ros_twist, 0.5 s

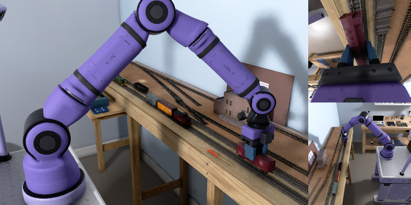R 841 -300 66, 0 1 -100, 100 -1 0, 36. Camera 133 -961 590, 43 84 -34, 88 -47 -3

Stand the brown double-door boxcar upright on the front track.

twist: {linear: {x: 0.000, y: -0.006, z: -0.016}, angular: {x: 0.00, y: 0.00, z: 0.00}}
gripper: {position: 0.033}
